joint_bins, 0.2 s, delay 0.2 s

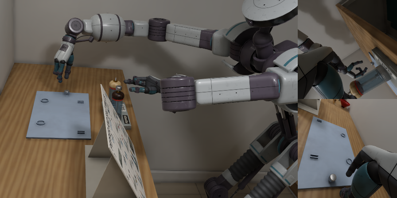R joints 108 59 -78 65 113 -65 -54, 846 -499 84, 0 0 -100, 62 79 0, 20, tips 21 30 153, 23 86 155, 8 54 93. L joints 115 1 -116 121 -18 -88 19, 570 -289 133, 100 1 0, -1 100 1, 43, tips 22 -14 153, 22 -101 155, 8 -54 93. Torso joints 411. Base. Camera 1065 1231 809, -33 -85 -42, -94 30 13

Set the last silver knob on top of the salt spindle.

122 129 128 134 126 135 131 44 128 128 128 128 128 128 128 128 128 128 128 128 128 128 128 128 92 128 128 128 128 128 128 128 128 128 128 128 128 128
